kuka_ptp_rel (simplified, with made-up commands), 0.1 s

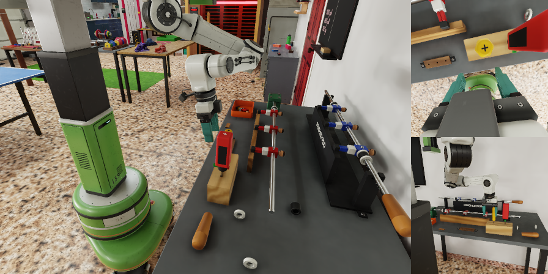R joints -40 69 109 144 -52 -99 -103, 537 -118 987, 18 -1 -98, -2 -100 0, 70. Torso joints 544. Base. Camera 693 -782 1366, -23 83 -50, 96 26 0

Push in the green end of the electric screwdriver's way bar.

PTP_REL {A1 6.57, A2 1.94, A3 -0.92, A4 -1.24, A5 -1.48, A6 0.36, A7 -5.20}
